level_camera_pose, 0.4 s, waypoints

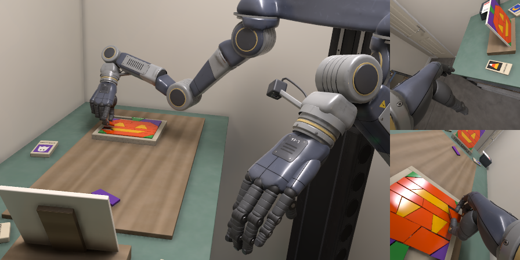R -263 474 1279, 1 100 0, -11 0 -99, 9, tips 17 30 107, 18 63 108, 6 45 62, -10 43 56, -22 42 51. L 123 319 492, 0 100 0, 80 0 60, 96, tips 15 12 123, 21 -106 124, 4 -106 125, -13 -107 122, -28 -104 102. Base. Camera 517, 2 35 94, 100 -7 0
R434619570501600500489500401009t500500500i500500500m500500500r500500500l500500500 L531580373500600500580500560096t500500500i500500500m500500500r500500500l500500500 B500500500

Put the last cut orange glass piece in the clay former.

R435618569501600500489500401000t500507497i501493497r500499500l501499501
